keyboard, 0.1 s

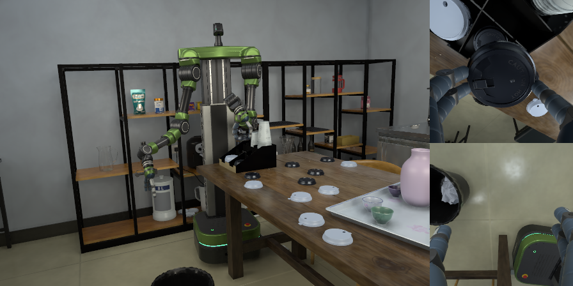R -402 582 1806, 0 100 0, -45 0 89, 126, tips 0 -74 145, 12 73 147, -12 73 147. L 158 300 1952, 1 100 -9, 83 -6 -56, 76, tips 0 47 145, 12 -47 147, -12 -45 147. Base. Camera 1276, -1 17 99, 100 5 0

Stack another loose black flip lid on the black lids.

L> a3 f19 w3 i1 q1 x14
